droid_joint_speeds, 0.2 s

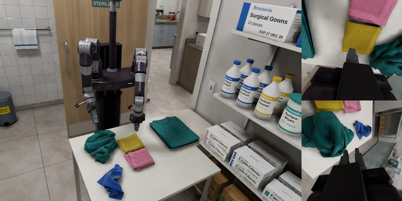R joints 30 14 56 115 -28 -48 -93, 403 -295 1006, 70 0 -71, 71 0 70, 22. L joints -27 54 25 64 0 37 27, 488 -34 931, -1 0 -100, 0 -100 0, 0. Torso joints 838. Base. Camera 1498 -624 1815, -73 49 -48, 51 86 10

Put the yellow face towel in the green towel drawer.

[0.00, 0.00, 0.00, 0.00, 0.00, 0.00, 0.00, 0.77, 0.02, 0.05, 0.01, -0.02, 0.00, -0.04, -0.06, 0.57, 0.000, 0.000, 0.000, 0.00]
